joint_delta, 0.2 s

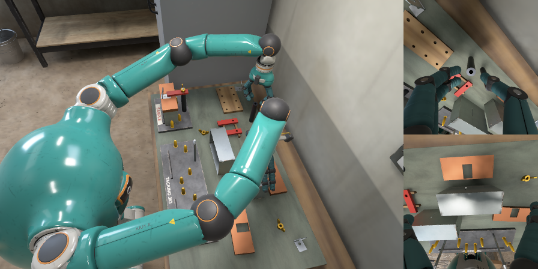R joints 128 28 -74 55 -79 99 -39, 583 27 143, -1 1 -100, 9 -100 -1, 126, tips 0 -102 126, 12 102 130, -12 102 130. L joints 122 60 -81 51 -79 99 -25, 649 308 140, 0 -1 -100, 71 -70 0, 35, tips 0 26 145, 12 -25 146, -12 -25 146. Torso joints 387. Base. Camera 350 -397 854, 8 61 -79, 99 -11 1

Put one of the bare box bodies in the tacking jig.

R483504495523492482514500t500507506i500492504m500492504 L500499500499500500500501t500500500i500500500m500500500 B500500500
